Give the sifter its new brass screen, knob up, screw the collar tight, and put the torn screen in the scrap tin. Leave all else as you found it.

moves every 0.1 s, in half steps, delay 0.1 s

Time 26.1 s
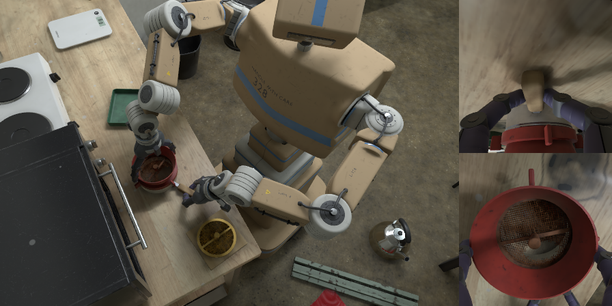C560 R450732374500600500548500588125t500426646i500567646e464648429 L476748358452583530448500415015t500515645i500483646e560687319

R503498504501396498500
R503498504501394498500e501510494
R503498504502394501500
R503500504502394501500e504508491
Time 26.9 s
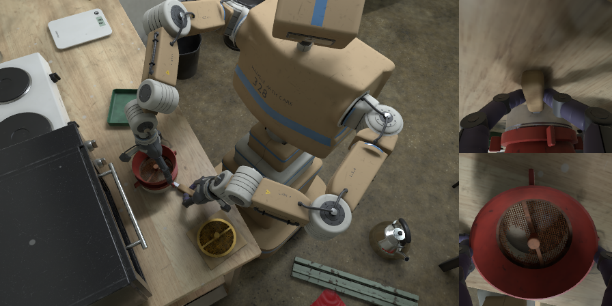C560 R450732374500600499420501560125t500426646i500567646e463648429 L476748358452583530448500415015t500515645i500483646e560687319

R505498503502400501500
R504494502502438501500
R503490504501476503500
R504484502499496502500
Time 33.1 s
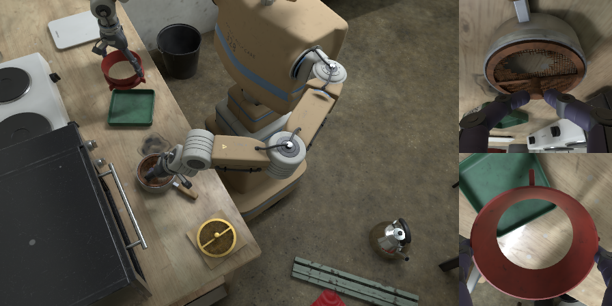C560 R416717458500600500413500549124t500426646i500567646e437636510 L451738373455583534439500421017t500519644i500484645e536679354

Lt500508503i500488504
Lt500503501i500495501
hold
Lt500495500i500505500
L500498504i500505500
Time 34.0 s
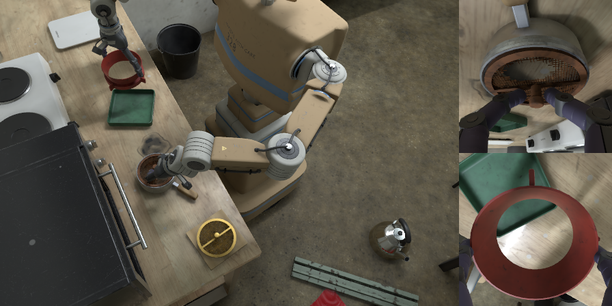C560 R416717458500600500413500549124t500426646i500567646e437636510 L450739374455583534439500421016t500516646i500483647e536680354

L502498501500500500500t500499500i500505500
Li500505500
L501494503i500505500
Rt500537506i500449499 L501474503t500497499i500502499
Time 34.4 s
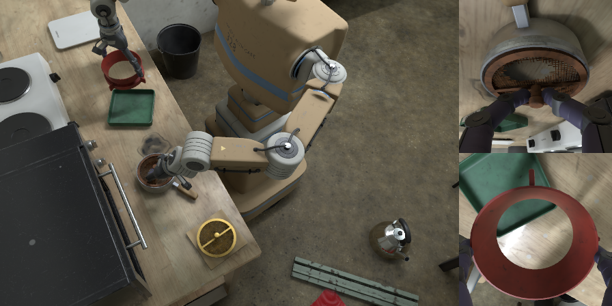C560 R416717458500600500413500549124t500426646i500567646e437636510 L450739374456583535438501421010t500515647i500488647e536679354

L495454506499496502500t500494498i500506497
L470444530499476502500t500493498i500506497
L445454556500454500500t500495498
L422478576500436500500t500495498i500507497
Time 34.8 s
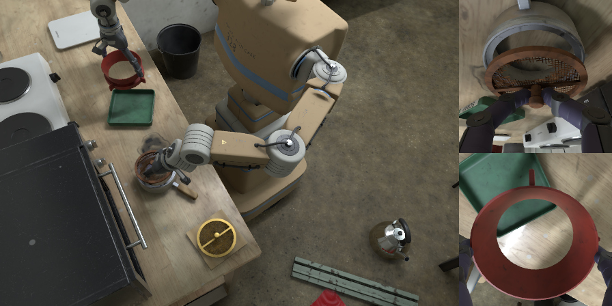C560 R416717458500600500413500549124t500426646i500567646e437636510 L444730379451583527452500412008t500513646i500488647e532676356

L409502585500426500500t500494497i500509496
L408516587500426500500i500510496
L412518582499428502500t500493497i500511495
L432514565499442502500t500492497i500513495
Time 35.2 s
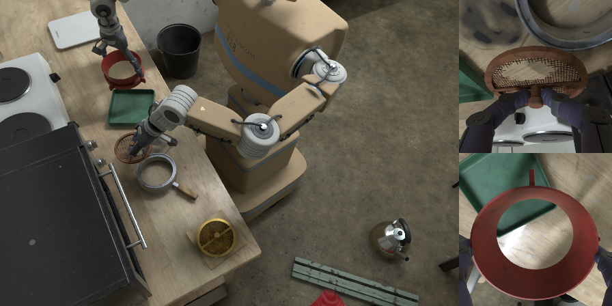C560 R416718458500600500413500549124t500426646i500567646e437636510 L427732393444583503495501400008t500513646i500489646e513676374

L451508548499458502500
L475502524499478502500i500512495
L495500506499492502500
hold
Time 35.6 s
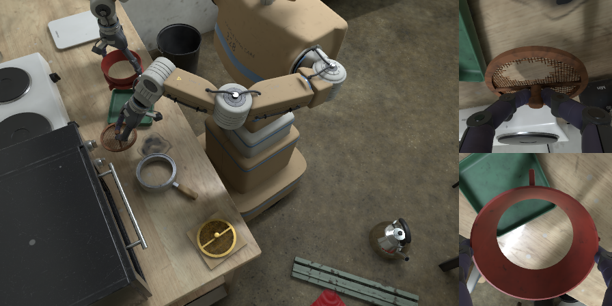C560 R416718458500600500413500549124t500426646i500567646e437636510 L418733401445583488521500402007t500513646i500489646e506676387

hold
hold
hold
L505496498
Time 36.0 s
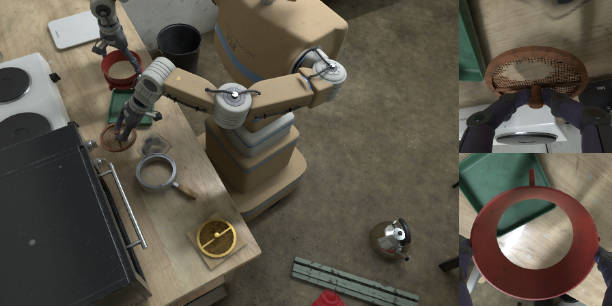C560 R416718458500600500413500549124t500426646i500567646e437636510 L418734401445582488521500402007t500513646i500489646e506676387

hold
hold
hold
L504516500502500501500
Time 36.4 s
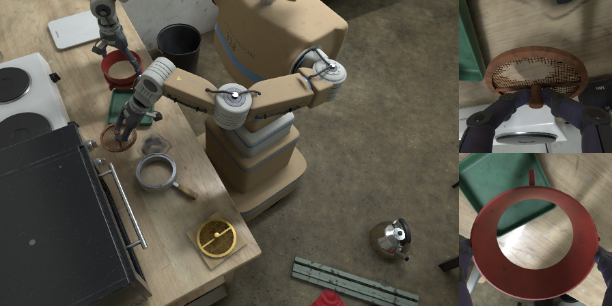C560 R416718458500600500413500549124t500426646i500567646e437636510 L418734401445582488521500402007t500513646i500489646e506676387

L504538500504500502500
L505552498503500504500
L505554498503500504500
L504544500503500504500
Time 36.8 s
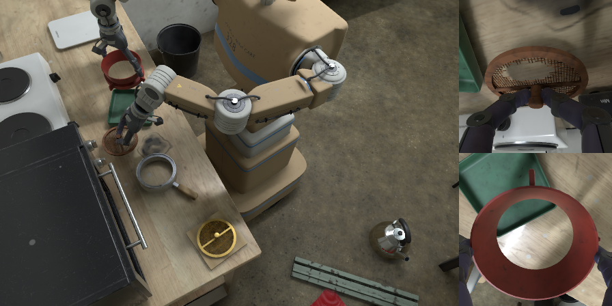C560 R416718458500600500413500549124t500426646i500567646e437636510 L418744400443582490521503402007t500513646i500489646e507683384

L504528500
L504512500
L504500500502500501500
L504498502
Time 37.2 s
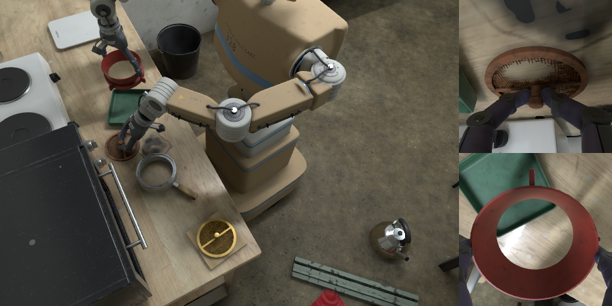C560 R416717458500600500413500549124t500426646i500567646e437636510 L419748400442581491521504402007t500513646i500489646e507686383

hold
Lt500494498i500509496
Lt500498499i500503499
L503498499500498500500t500501500i500499500
Lt500503500i500497500
L503494499500500500500t500505500i500495500
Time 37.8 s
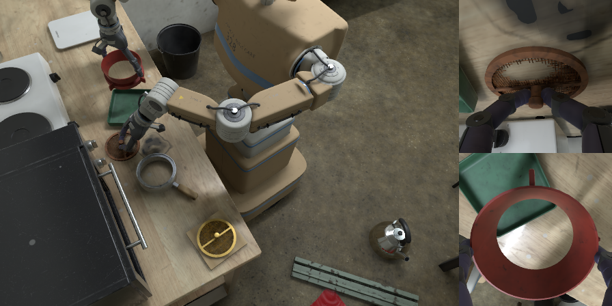C560 R416718458500600500413500549124t500426646i500567646e437636510 L418748400443581491522504402010t500515646i500488646e507686383

L504476500t500513500i500485500
L505452498t500510500i500485500
L517426488500504500500i500491500e510452483
L535416472500506500500
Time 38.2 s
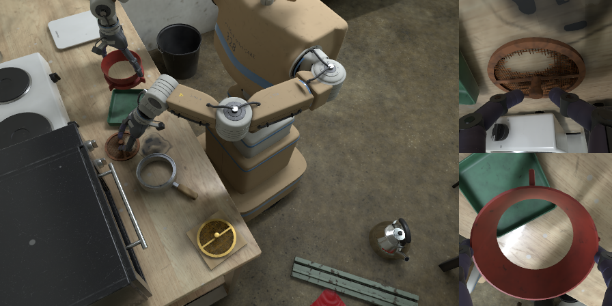C560 R416718458500600500413500549124t500426646i500567646e437636510 L420739399442581491520504402035t500526646i500474646e508681382

L563434446498512499500
L584468425498516499500
L597490413500518500500
L599498412501518498500
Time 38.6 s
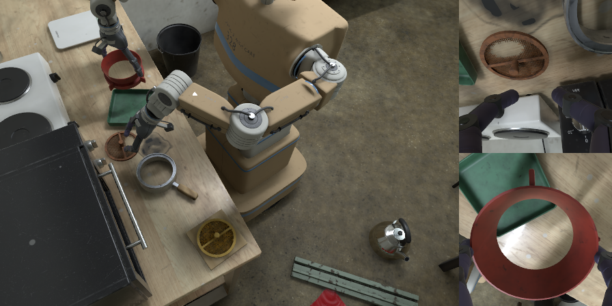C560 R416718458500600500413500549124t500426646i500567646e437636510 L435731386442581496511503401036t500526646i500474646e522677364

L599500412499520497500
L599500412499520497500
L599500412499520497500
L598500414498518499500
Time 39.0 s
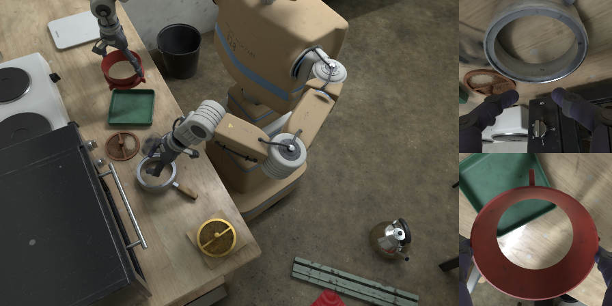C560 R416717458500600500413500549124t500426646i500567646e437636510 L454731367442582504497502400036t500526646i500474646e545680350

L599500412498518499500
L596500415499518497500
L596498415499518497500
L596498415498518499500
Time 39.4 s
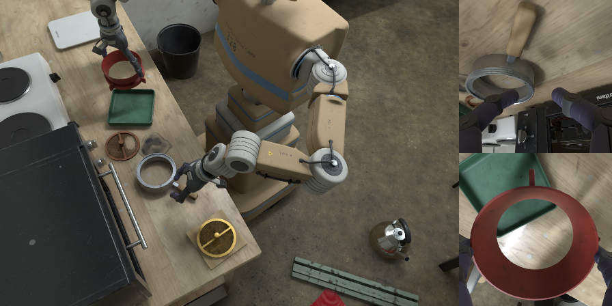C560 R416717458500600500413500549124t500426646i500567646e437636510 L472731351444582509486501401036t500526646i500474646e567681345

L596498415498518499500
L595500417498518499500
L591498419498518499500e536478504
L583498427498518499500e516470503
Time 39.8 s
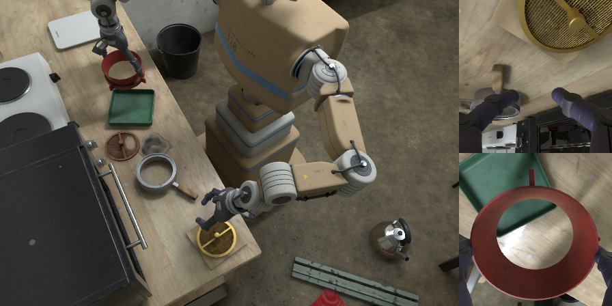C560 R416717458500600500413500549124t500426646i500567646e437636510 L492732333445582516473501404036t500526646i500474646e579680345

L568496441498514499500e504470500
L548496459498510499500e494476499
L525496481
L509496495
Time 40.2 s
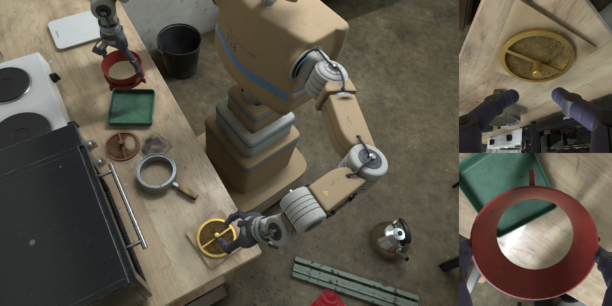C560 R416717458500600500413500549124t500426646i500567646e437636510 L505732321447582521464500407036t500526646i500474646e580675345

hold
hold
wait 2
L497498505
hold
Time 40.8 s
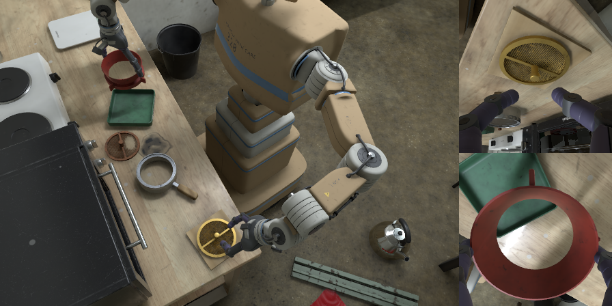C560 R416717458500600500413500549124t500426646i500567646e437636510 L505732321447582521464500407036t500526646i500474646e580675345

hold
hold
L486508511i500501500
L473522516t500492498i500511497
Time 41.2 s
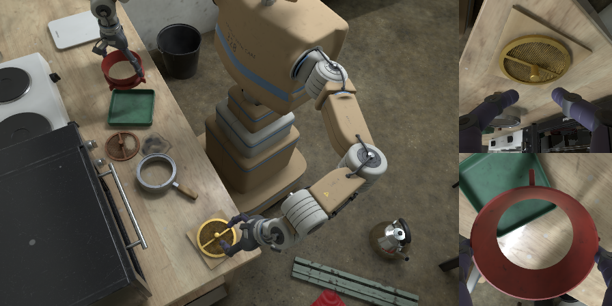C560 R416717458500600500413500549124t500426646i500567646e437636510 L504733321447582520464500407036t500526646i500474646e580675345

L467542518498500499500t500497500i500504500
L473554514t500491498i500513497
L487548509t500502501i500498501
L496536505i500496502
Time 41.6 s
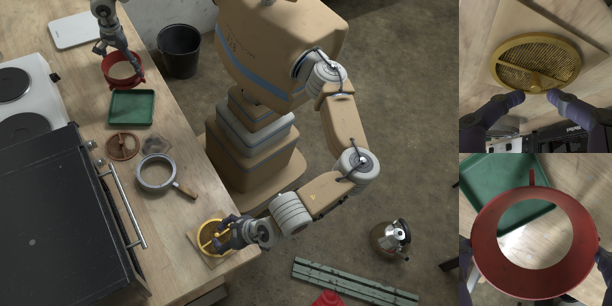C560 R416717458500600500413500549124t500426646i500567646e437636510 L498744324448583520464500407022t500521645i500482645e578680345

L501516503i500494502
hold
hold
hold
hold
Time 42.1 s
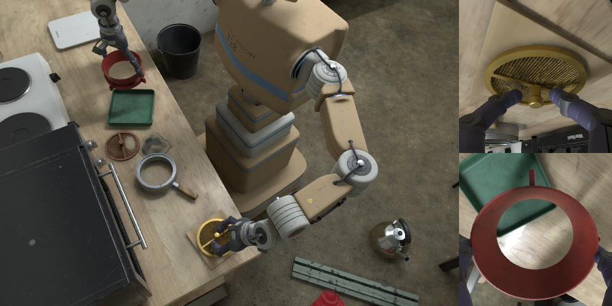C560 R416717458500600500413500549124t500426646i500567646e437636510 L498745324447583520464500407029t500523646i500478646e578681345

hold
L503494504
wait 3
L499498502t500496500i500505500
L499500502500498500500
Lt500496500
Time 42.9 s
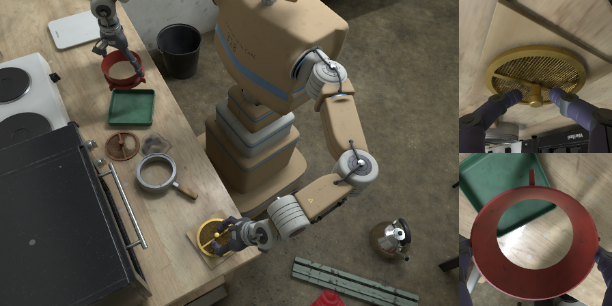C560 R416717458500600500413500549124t500426646i500567646e437636510 L498745323447583520465500406023t500520646i500481646e578681345

L501496503500500500500t500496500i500505500
Lt500496500i500505500
L500496504500502500500t500496500i500505500
Lt500496500i500505500
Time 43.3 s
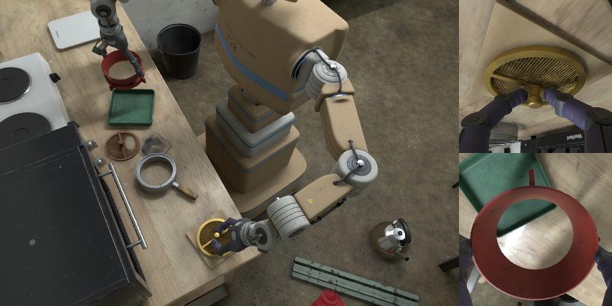C560 R416717458500600500413500549124t500426646i500567646e437636510 L498745324448583520464500407013t500516646i500486647e578681345

L501492503t500496500i500505500
L501472503t500501500i500501500
L497448507t500497499i500505498
L480426524499502502500t500494497i500510495
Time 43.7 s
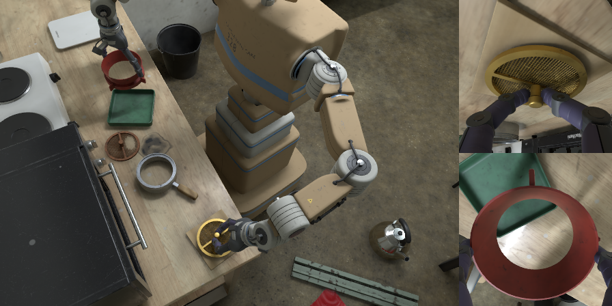C560 R416717458500600500413500549124t500426646i500567646e437636510 L498741324447583520464500407010t500515646i500488647e577679345

L462418544500508500500t500491496i500513494
L435444571500512500500i500512495
L413478589500516500500t500492497
L407502598500518500500e428500501
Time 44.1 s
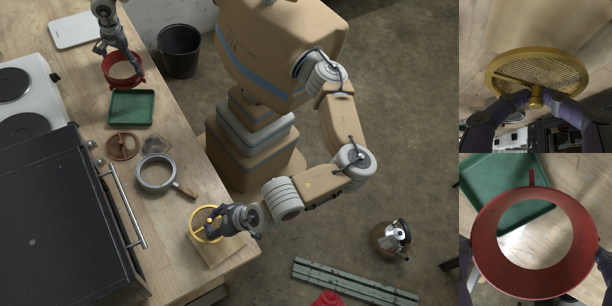C560 R416717458500600500413500549124t500426646i500567646e437636510 L488730334449583523459500409007t500513645i500489646e570675345

L405506601500518500500e420500506
L405506601502516501500e415498511
L404506600502516501500e405500519
L411504595499516502500
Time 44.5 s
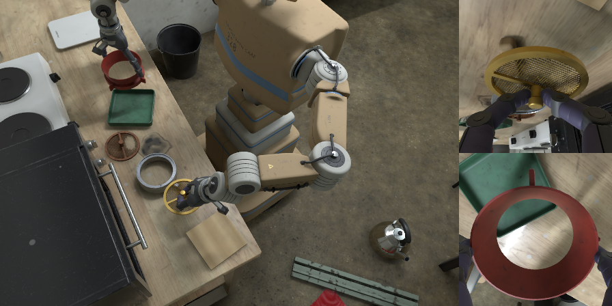C560 R416718458500600500413500549124t500426646i500567646e437636510 L468732355452583530448500415007t500513645i500489646e553675347

L416504589499516502500
L432504574500512500500
L454502551500508500500
L478498527
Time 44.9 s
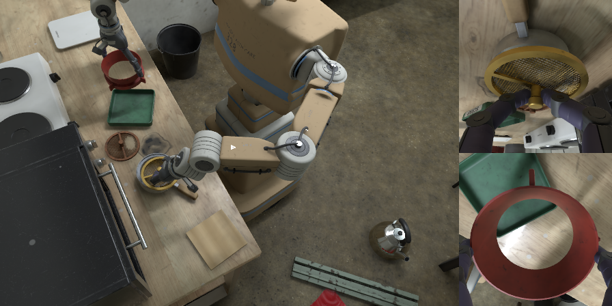C560 R416718458500600500413500549124t500426646i500567646e437636510 L452733371456583534439500421007t500513645i500489646e537675354

L495498511
hold
L502496501
L502498501
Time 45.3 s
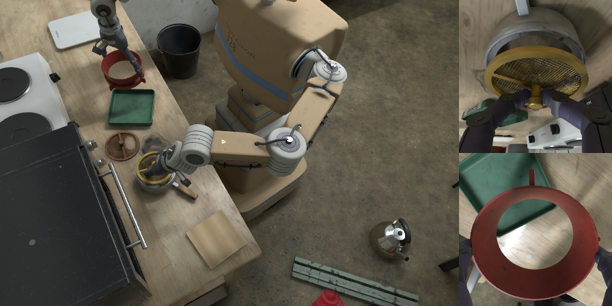C560 R416717458500600500413500549124t500426646i500567646e437636510 L450734374456583535438500421007t500513645i500489646e536675354

L502510501504500502500
L502522501506500501500
L504522500507500499500
L504518502
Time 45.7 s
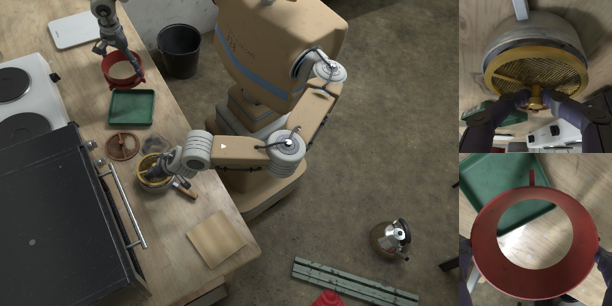C560 R416718458500600500413500549124t500426646i500567646e437636510 L450738373456581538438503421007t500513645i500489646e536678354

L503508504502500501500
hold
hold
hold
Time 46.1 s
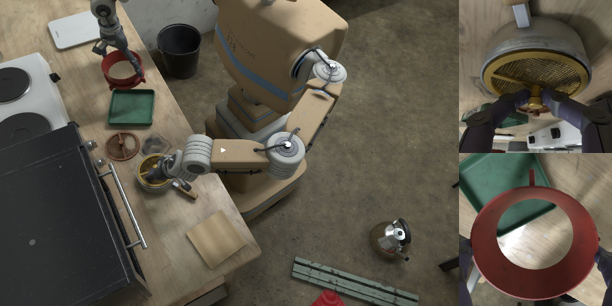C560 R416717458500600500413500549124t500426646i500567646e437636510 L450739373456581538438504421007t500512645i500489646e536679354

hold
hold
L502498501
hold
L504498502
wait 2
R508500479500494500500 Lt500495498i500509496
R513504453498486499500 L501498503500498500500t500498500i500503499
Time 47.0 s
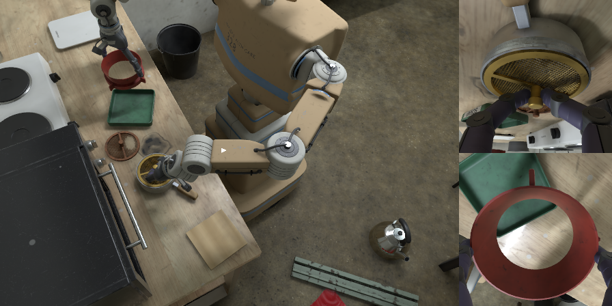C560 R416718455500600500411500546124t500426646i500567646e437636508 L450739374456581538438503421007t500513645i500489646e536679354

R521510424498478499500 Lt500501500i500499500
R524512407498474499500 L502494501500502500500t500503500i500497500
R522510415498476499500 L504478502t500505500i500495500
R518506438497482501500 L503456508t500517500i500482500
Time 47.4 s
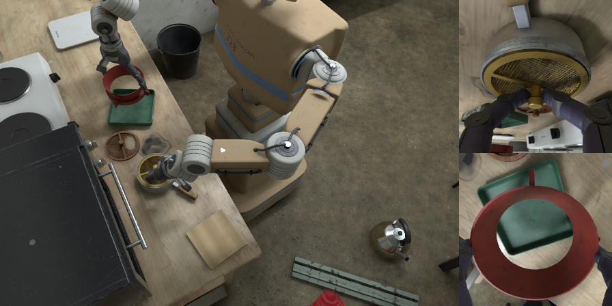C560 R420721437501600500405501531124t500426646i500567646e444641492 L450737373456581539438504422017t500518646i500484646e536678354

R512502470 L501436531t500526500i500470499
L500432560498500499500t500519500i500478500
L500456593496502498500t500509500i500489500
L501490615496502500500i500499500
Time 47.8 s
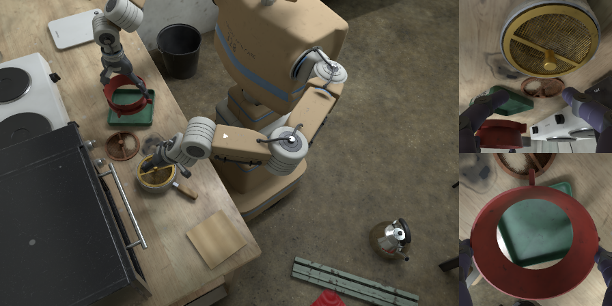C560 R421721435501600499404501529124t500426646i500567646e446642488 L450727387456582537438502422063t500540646i500460647e535673355

L502508623496504500500
L502510612
L501508591498502499500
L502508565
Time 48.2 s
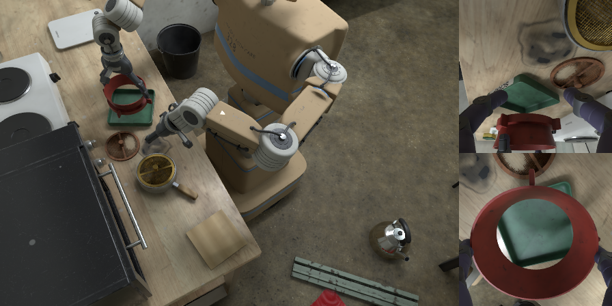C560 R421721435501600499404501529124t500426646i500567646e446642488 L450729406457583536437501423062t500540646i500461647e529675359

L503502537
hold
hold
hold
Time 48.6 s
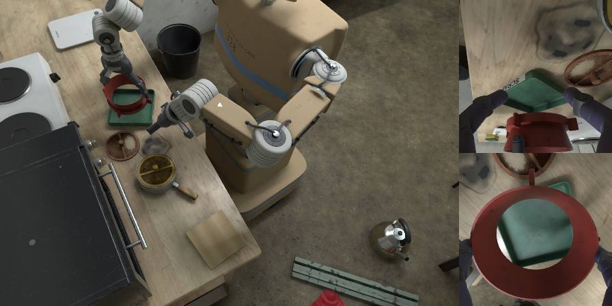C560 R421721435501600499404501529124t500426646i500567646e446642488 L451729410457583536437501423062t500540646i500461647e527676360

hold
hold
R500498504
hold
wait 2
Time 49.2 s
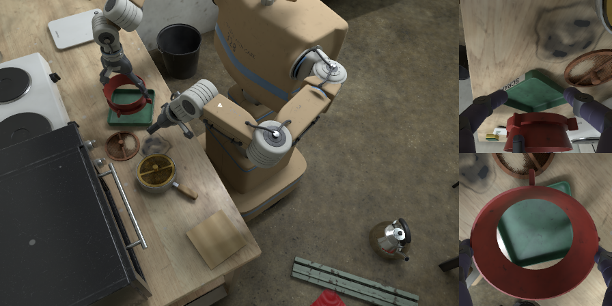C560 R421721435501600499404501529124t500426646i500567646e446642488 L451729410457583536437501423062t500540646i500461647e528676360

B501503501
B503513505
B507527512
B510540517
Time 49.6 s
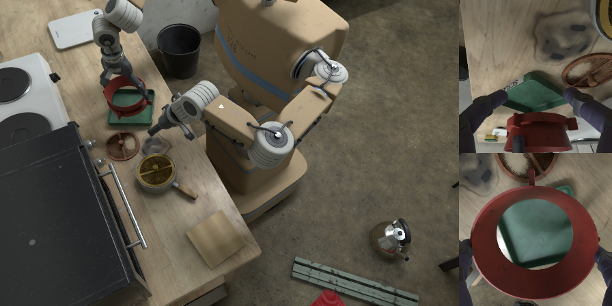C560 R425721426501600498404501527124t500426646i500567646e448642481 L455729402456583535438501421062t500540646i500461647e532676354

B513551522
B515558524
B515561526
B514558525
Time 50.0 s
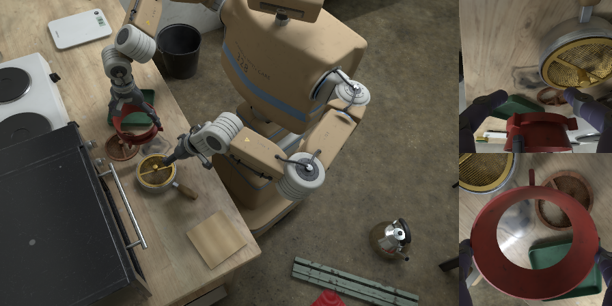C560 R437721398501600499402501521124t500426646i500567646e457642454 L468730376454583533443501418062t500540646i500461647e549676333

R502496505500500500500 B513551522
B511541518
B508530513
B503514506
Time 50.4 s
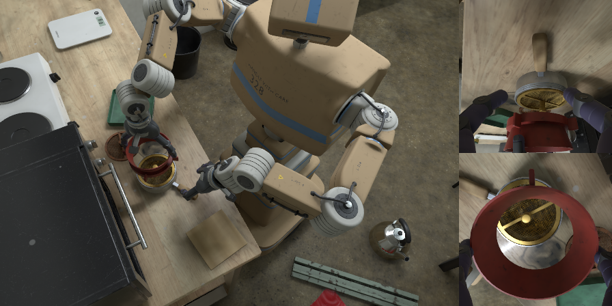C560 R448721376501600500401501515124t500426646i500567646e465642433 L481730356452583530448501415062t500540646i500461647e564676317

hold
hold
hold
R505498498
